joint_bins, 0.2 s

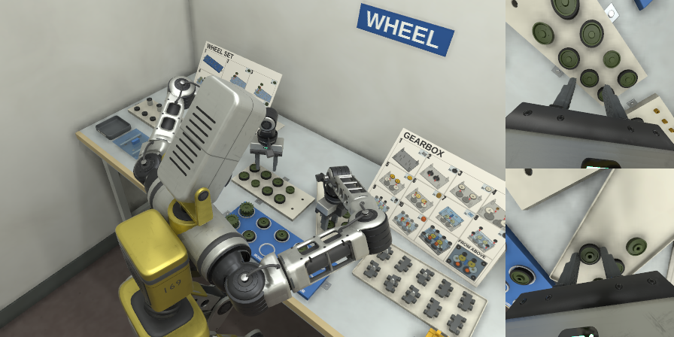R joints 102 17 -116 82 -74 69 -33, 487 -64 23, 0 0 -100, 100 5 0, 39. L joints 113 46 -123 99 104 -73 91, 460 237 63, 0 0 -100, -71 71 0, 49. Torso joints 321. Base. Camera -215 -588 1045, 44 59 -68, 80 -60 0

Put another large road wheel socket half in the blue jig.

140 129 128 133 137 133 128 0 128 128 128 128 128 128 128 115 128 128 128 128
